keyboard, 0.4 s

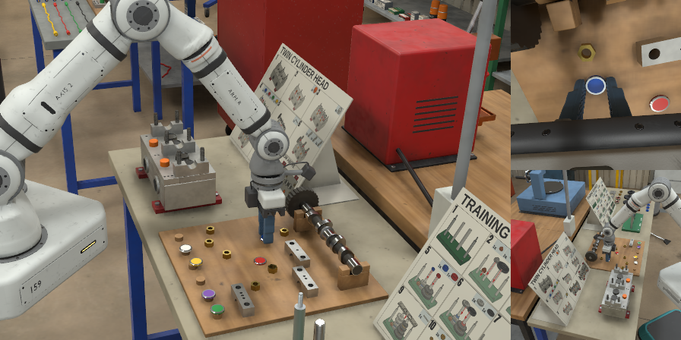R 42 859 1370, 0 100 0, 26 0 -97, 26. Base. Camera 871, 1 46 89, 100 -2 0

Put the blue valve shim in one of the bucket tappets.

> r18 w1 x26
